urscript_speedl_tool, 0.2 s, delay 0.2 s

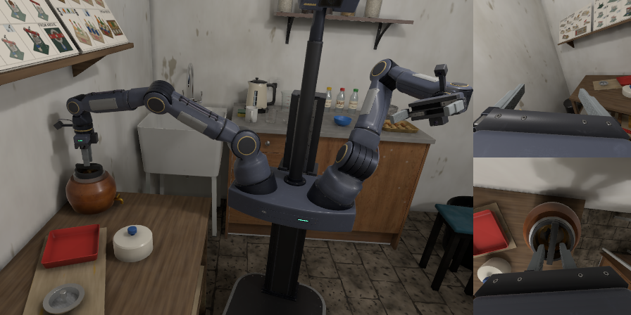R -549 554 1142, 0 100 0, -17 0 99, 30. L 441 189 730, -76 7 -64, -56 41 72, 110. Base. Camera 756, 2 41 91, 100 -6 0

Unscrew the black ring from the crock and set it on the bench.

speedl(in_tool([0.000, -0.002, 0.028, 0.00, 0.00, 0.10]), a=5) # right
rq_move(255) # right
speedl(in_tool([0.000, 0.000, 0.000, 0.00, 0.00, 0.00]), a=5) # left
rq_move(0) # left
set_base([0.000, 0.000, 0.00])
